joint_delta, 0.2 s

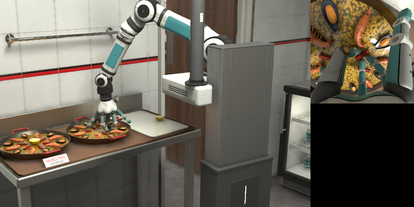R joints -38 57 92 -9 33 -114, 504 325 43, 2 -9 -100, -94 34 -5, 23, tips 0 -20 147, 106 -34 136, 12 16 147, -11 15 146, -108 -35 133. Torso joints 889. Base. Camera -1373 1090 705, 85 -46 -26, -48 -88 0

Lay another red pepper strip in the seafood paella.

R502488506501505497501t500500500i503499497m501501500r500500500l498500498 B500500500
